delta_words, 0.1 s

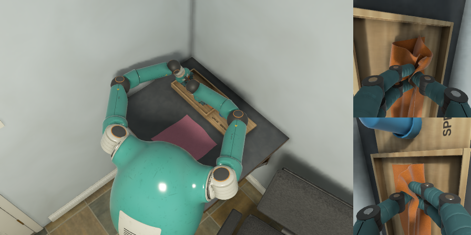R 147 1480 1099, 37 88 31, -68 48 -55, 0, tips 0 -8 146, 12 3 148, -12 6 147. L 50 1481 1229, 37 88 30, 67 -48 56, 0, tips 0 8 146, 12 -5 148, -12 -3 147. Base. Camera 1550, -1 83 55, 100 2 0

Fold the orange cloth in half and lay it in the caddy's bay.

R right 11 down 11 away 8 tipaway 0 open 1t500524487i500481490m500481490 L right 6 down 13 away 5 tipright 1t500477487i500519490m500519490 B500500500
